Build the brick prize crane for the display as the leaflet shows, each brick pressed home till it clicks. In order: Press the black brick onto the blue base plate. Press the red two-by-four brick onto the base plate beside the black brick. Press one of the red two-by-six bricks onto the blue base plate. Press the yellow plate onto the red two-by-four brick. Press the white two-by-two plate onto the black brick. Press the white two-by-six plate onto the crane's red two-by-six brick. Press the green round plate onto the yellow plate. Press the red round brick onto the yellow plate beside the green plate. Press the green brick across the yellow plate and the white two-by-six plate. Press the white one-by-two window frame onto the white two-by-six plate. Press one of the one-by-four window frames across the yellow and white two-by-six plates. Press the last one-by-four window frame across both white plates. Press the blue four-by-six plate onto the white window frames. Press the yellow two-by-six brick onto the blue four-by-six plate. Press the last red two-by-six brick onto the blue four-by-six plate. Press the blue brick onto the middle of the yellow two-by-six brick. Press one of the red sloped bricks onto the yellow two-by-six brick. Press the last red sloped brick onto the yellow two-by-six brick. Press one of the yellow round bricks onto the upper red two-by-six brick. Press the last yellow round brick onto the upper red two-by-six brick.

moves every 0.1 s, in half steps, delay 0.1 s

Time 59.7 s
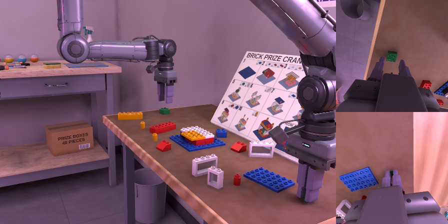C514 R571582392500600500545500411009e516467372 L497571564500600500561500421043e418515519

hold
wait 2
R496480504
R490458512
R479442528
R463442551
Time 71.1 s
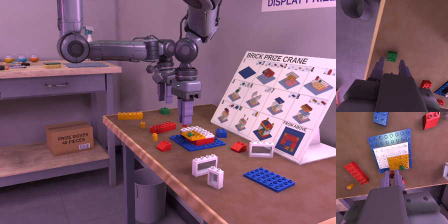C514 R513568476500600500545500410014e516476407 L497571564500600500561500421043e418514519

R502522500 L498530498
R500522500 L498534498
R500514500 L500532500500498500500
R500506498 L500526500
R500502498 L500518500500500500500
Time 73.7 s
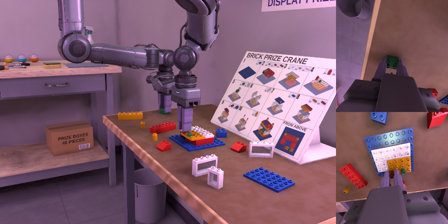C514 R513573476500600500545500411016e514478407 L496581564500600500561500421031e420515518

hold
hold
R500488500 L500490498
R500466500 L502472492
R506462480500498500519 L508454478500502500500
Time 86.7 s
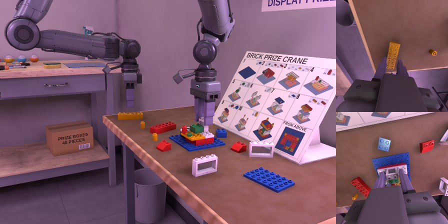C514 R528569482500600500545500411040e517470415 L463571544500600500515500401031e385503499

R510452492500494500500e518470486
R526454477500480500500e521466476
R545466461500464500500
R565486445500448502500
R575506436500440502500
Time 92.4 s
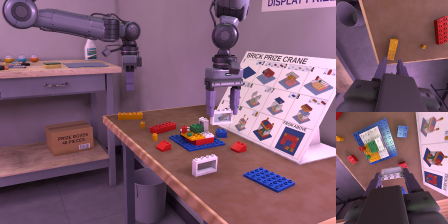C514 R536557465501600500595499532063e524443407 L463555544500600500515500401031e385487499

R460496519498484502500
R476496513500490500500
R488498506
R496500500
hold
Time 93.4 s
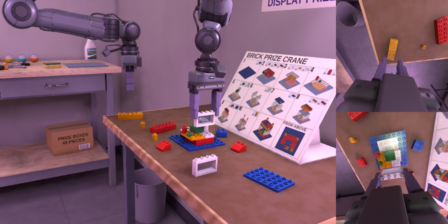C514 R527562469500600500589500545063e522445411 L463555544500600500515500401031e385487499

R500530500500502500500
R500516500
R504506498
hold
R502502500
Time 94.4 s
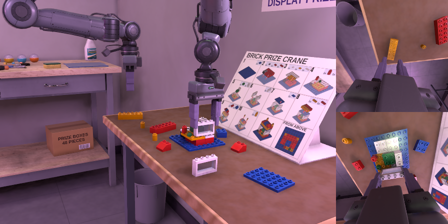C514 R527568470500600500590500544063e520450414 L463555544500600500515500401031e385487499

R500514496
R502522498
R502520498
R502516498
R502510498
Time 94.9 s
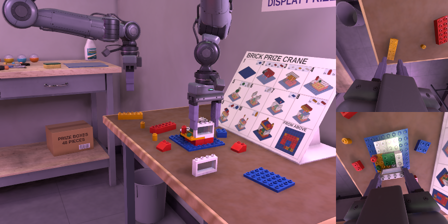C514 R527569470499600500590500544063e519451414 L463555544500600500515500401031e385487499

R502502498e502496502
R502500498e502496502
Re500498502
hold
hold
R500500500500500500510
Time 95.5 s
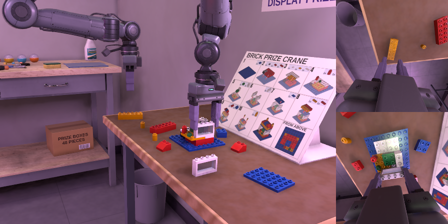C514 R527569469500600500590500544063e520450414 L463555544500600500515500401031e385487499

R500500500500500500509
hold
hold
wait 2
R500496500500500500503
R500480500
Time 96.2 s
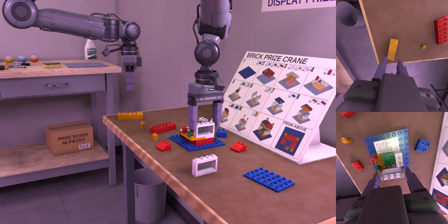C514 R527569469500600500590500544072e520450414 L463555544500600500515500401031e385487499

R500462496
R500456480500498500500
R497462458
R494486432500498500500e515478438
R492510412e508488430
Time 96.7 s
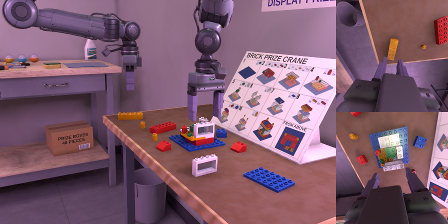C514 R527560465500600500589500545075e523445407 L463555544500600500515500401031e385487499

R490522406500496500500
R490526408
R490528408500496500500
R490528410e482512422
R492524418498498500500e478514430
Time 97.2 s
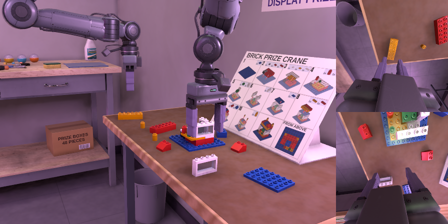C514 R524565440500600500588500548075e523444386 L463555544500600500515500401031e385487499

R494520432e483508448
R497514454500498500500e491498466
R497508472
R498502488
hold
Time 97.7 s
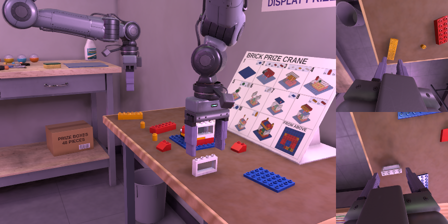C514 R523570424500600500587500549075e520445374 L463555544500600500515500401031e385487499

hold
hold
R502516500e492518498
R502530500e484532496
R500530498
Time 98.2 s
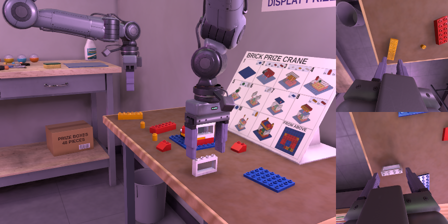C514 R523573423500600500587500549075e519447373 L463555544500600500515500401031e385487499

R500522500
R500514500
R500506500
R500502500
hold
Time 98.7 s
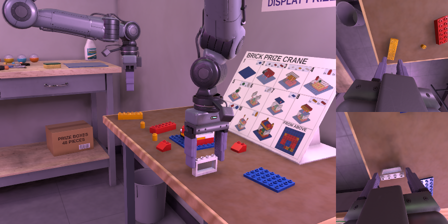C514 R523577423500600500587500549075e517451374 L463555544500600500515500401031e385487499

R500500500500500500480
hold
hold
hold
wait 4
R500480506
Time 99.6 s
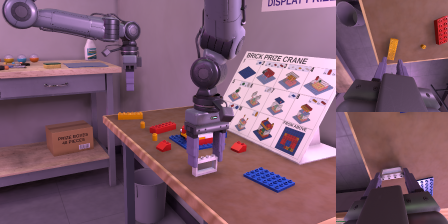C514 R523577423500600500587500549063e517451374 L463555544500600500515500401031e385487499

R498460514500502500490
R499446536
R495442560
R494450582
R492462594500502500500e520496570
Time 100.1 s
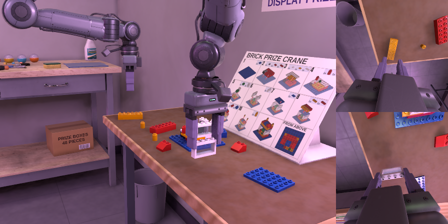C514 R522566431500600500588500548063e519447375 L463555544500600500515500401031e385487499

R492468598
R494468598500502500500
R492474600
R492484600500502500500
R492492602500504500500e492508596
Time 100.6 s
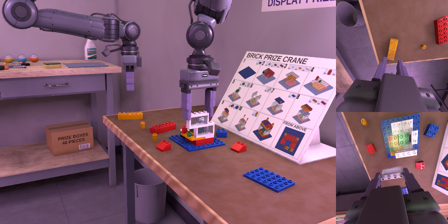C514 R520557458500600500588500547063e523447396 L463555544500600500515500401031e385487499

R492498602e486506596
R494500590e482506586
R494500574
R497500552500502500500
R499500530
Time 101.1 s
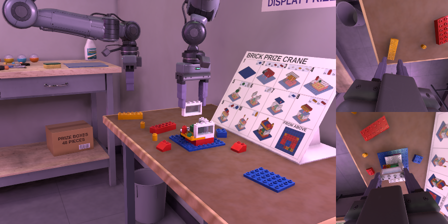C514 R518556483500600500589500545063e519449420 L463555544500600500515500401031e385487499

R500500512
R500500504
hold
hold
R500522498502500500500
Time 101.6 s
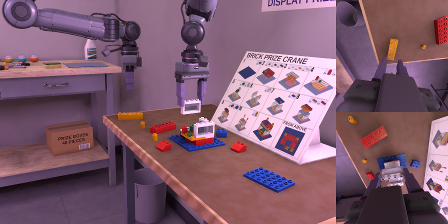C514 R518556488500600500589500545063e517450424 L463555544500600500515500401031e385487499

R500544498
R498550500
R500544502
R500530500
R500516500
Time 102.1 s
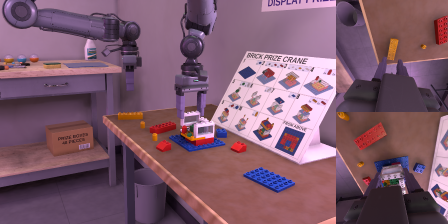C514 R518567487500600500589500545063e514455426 L463555544500600500515500401031e385487499

R500506500
R500502502
R498502500
R496502498
R498502496
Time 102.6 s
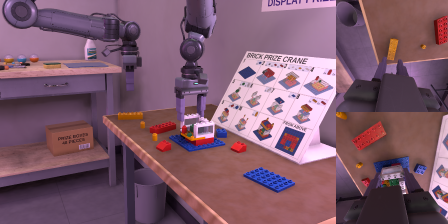C514 R518568487500600500589500545063e512456427 L463555544500600500515500401031e385487499

R502500496
R504500500
R504502502
R502512502
R500522502
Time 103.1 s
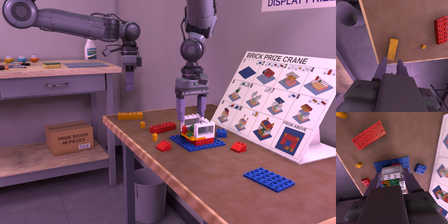C514 R518568487500600500590500545063e513456427 L463555544500600500515500401031e385487499

R500520502
R500516500
R500510500
R500502500
R500500500
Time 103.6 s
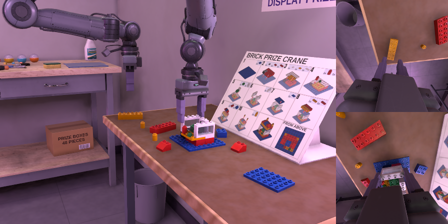C514 R518569487500600500589500545063e512457427 L463555544500600500515500401031e385487499

hold
hold
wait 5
R500500502500500500510
R500500500500500500509
hold
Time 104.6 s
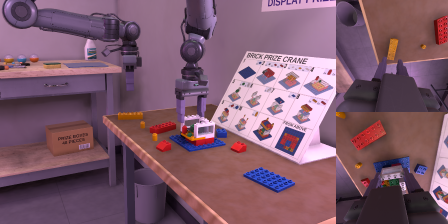C514 R518569487500600500589500545063e512457427 L463555544500600500515500401031e385487499

R500500500
hold
hold
R500488500500500500522 L508508490
R500468500 L523524473
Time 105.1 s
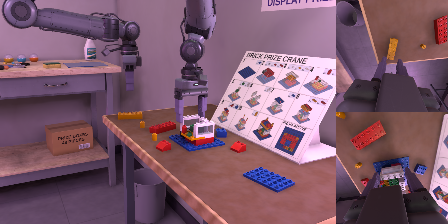C514 R518569487500600500589500545072e512457427 L463555544500600500515500401031e385487499

R508456488500506500500e525474475 L529534467500502500500
R519458468500518500500e529474457 L523536473
R531472443500530500500e527484437 L512536486498500500500
R542488423500542500500 L496536502
R548500413500548500500 L482536520
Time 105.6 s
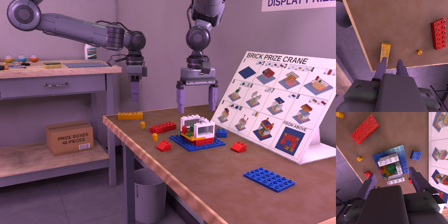C514 R523559479500600500596500529094e518452418 L468564538500600500514500401031e386489505

R548502409500550500500 L471536533
R548504411500550502500 L471528531
R550508411500548500500
R550516413500548500500e499498436 L498502504
R548522413500548500500
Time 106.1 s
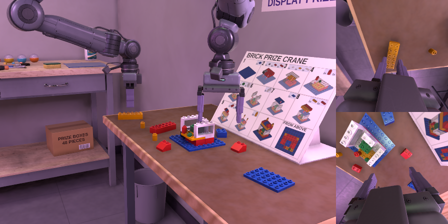C514 R537561454500600500598500482094e520452395 L463571544500600499514499401031e390489498

R548522413500548500500
R548524413500548500500
R550522413500548500500
R548522413500548500500 L500500500
R544522419500546500500
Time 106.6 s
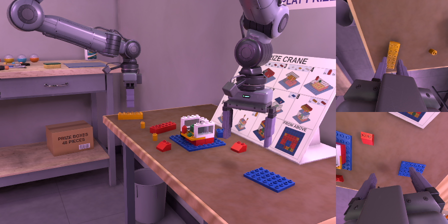C514 R550567430500600500580500439094e517454381 L463571544500600499514499401031e389489499

R538520429500540500500
R531514447500530500500
R519508466500518500500
R510504482500510500500
hold
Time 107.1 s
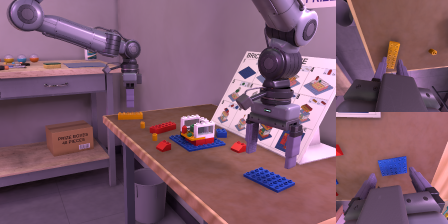C514 R558571414500600500559501419094e515456376 L463571544500600499514500401031e389489499

hold
hold
hold
R500526500
R500548502e497520534
R498550502e495522538
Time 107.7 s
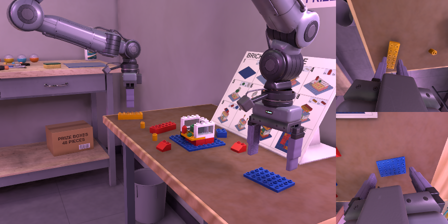C514 R559573414500600500558500419094e514457377 L463571544500600499514499401031e389489499

R500538500e495520530
R500524498e496512518
R500510500e498504508
hold
hold
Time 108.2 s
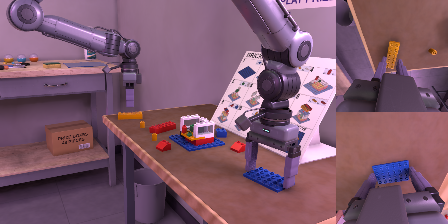C514 R558582414500600500558500419094e513461384 L463571544500600500514500401031e389489499

R500500500500502500487
hold
hold
hold
hold
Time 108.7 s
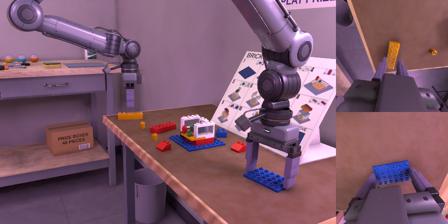C514 R559582414500600500557500418094e513462384 L463571544500600499514500401031e389489499

hold
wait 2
R498480504500500500490
R494460512
R485446528
R473442551500504500500
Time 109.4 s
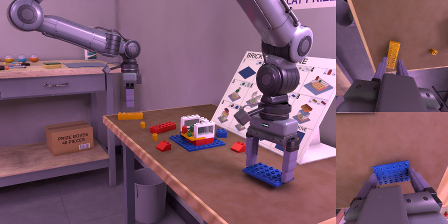C514 R558578415500600500557500418088e514459381 L463571544500600499514500401031e389489499

R460454569500506500500
R454468581500506500500
R452476587500504500500
R452478587500506500500e507504538
R452480585500506502500
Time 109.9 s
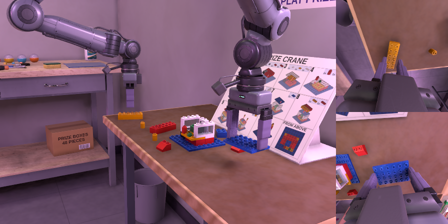C514 R547566434501600500554500416088e515458380 L463571544500600499514500401031e389489499

R452480585500506502500
R452482585500506500500
R452484587500506500500
R450488587500506500500
R452492585500506500500e496508568
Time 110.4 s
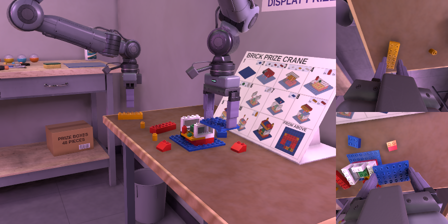C514 R534561458500600500549500413088e515461394 L463571544500600500514500401031e389489499

R458494577500504500500
R465496563500504500500
R475498543
R485498526
R494498512
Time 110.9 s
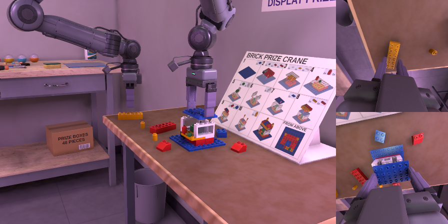C514 R523559477500600500545500411088e513463409 L463571544500600500514500401031e389489499

hold
hold
R498512502 L500512500
R498522506 L500522500
R498520506502500498500 L500526500
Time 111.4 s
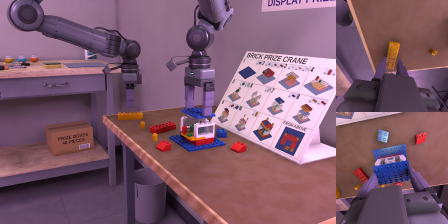C514 R523560478500600500545500411088e512463411 L463572544500600499514499401031e390489499

R500512502 L500524500
R500506496 L500518498
R500502496 L500512500
L500508500
R502502500 L500506500502500500486
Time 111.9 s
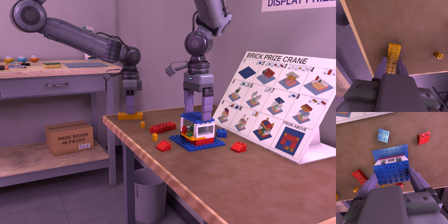C514 R522563479501600501545500411088e511465411 L463578544500600499514499401031e391490499

R502502502
R502502504
R500502504
R496506502500502500500
R498520500
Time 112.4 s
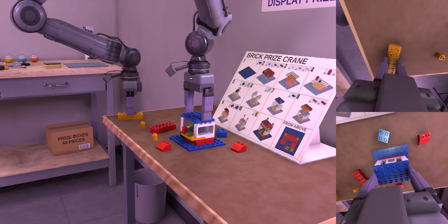C514 R522563479501600500545500411088e511465412 L463579544500600500514500401025e391490500

R498536500
R498538500 L498500502
R498536498
R498522498
R498510498
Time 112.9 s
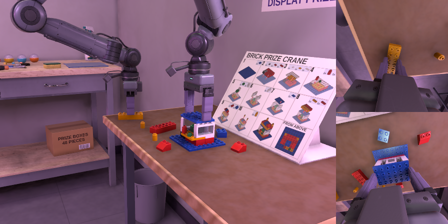C514 R522564479500600500544500410089e511465413 L463579543500600500514500401025e391490500

R498508500
R498506500
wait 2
R500502498
R502500496
hold
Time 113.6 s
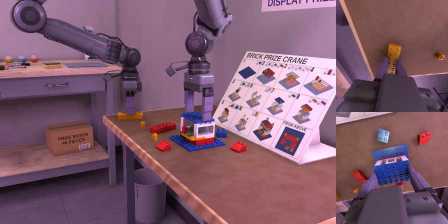C514 R522563479501600500544500410088e511465412 L463579544500600500514500401025e391490500

R502502498
R500502498
hold
hold
R502502500
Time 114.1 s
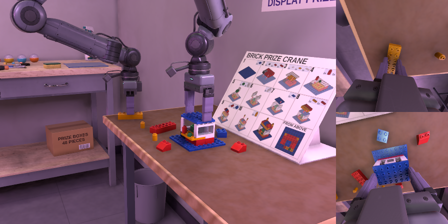C514 R523564479501600500544500410088e511465411 L463578544500600500514500401025e391490500

hold
R502502504
R500502504
R496504502
R496522500
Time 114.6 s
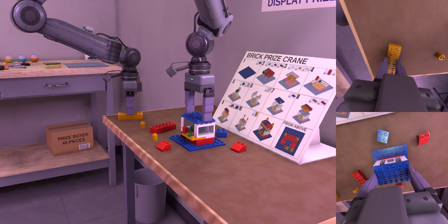C514 R523564479501600500544500410088e511465412 L463578544500600500514500401025e391490500

R498538498
R498536498
R498532498
R496518498e500502498
R496504496
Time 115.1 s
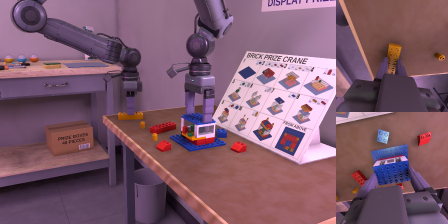C514 R523565479500600500544500410089e511465413 L463579544500600500514500401025e391490500

R496500496
R498500498500500498500
hold
hold
R500500500500500498510
hold
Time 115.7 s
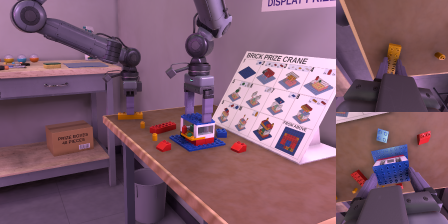C514 R523565479501600500544500410088e511465412 L463578544500600500514500401025e391490500

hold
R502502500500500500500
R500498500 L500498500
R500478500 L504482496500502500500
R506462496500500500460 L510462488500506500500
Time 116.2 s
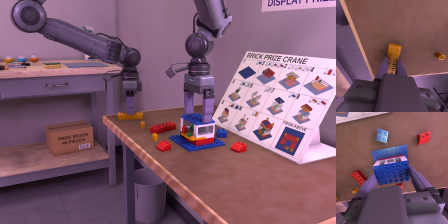C514 R523564479501600500544500410094e511465412 L463578544500600500514500401025e391490500

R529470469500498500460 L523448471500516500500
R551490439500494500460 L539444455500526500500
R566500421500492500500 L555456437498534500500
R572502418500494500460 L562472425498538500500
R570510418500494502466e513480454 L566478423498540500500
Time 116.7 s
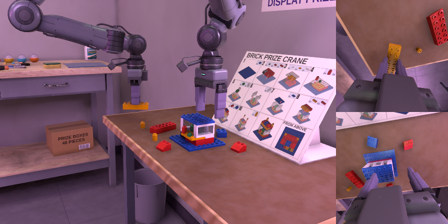C514 R532559467501600500548500412077e515461401 L471566534500600500496500400025e386490509

R566520421500494502500e509482464 L564480423500542500500
R566532423500494500500e505490474 L566480423500542500500
R564542425500494500500 L564480423498542500500
R557540435500494500500 L564480421498542500500
R545532445498494500500 L566480421498542500500
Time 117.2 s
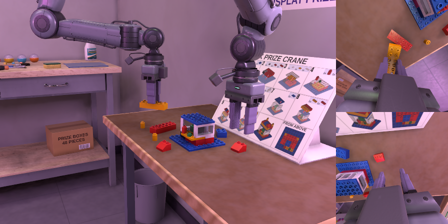C514 R551566446500600501552501415043e517458392 L489560513500600500457500410025e400495523

R531522463 L566482423500542500500
R520514480 L566484423500542500500
R508508490 L566488421498542500500
R502502496 L564492423498542500500
L556496431500538500500
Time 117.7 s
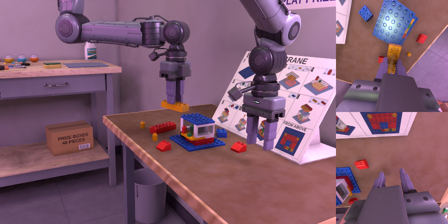C514 R559571436500600500555500416043e517458394 L507556491499600500425500434025e422499520

L547496443500530500500
L533496461498522498500
L519498476498512498500
L508500490500506500500
L504500498500502500500
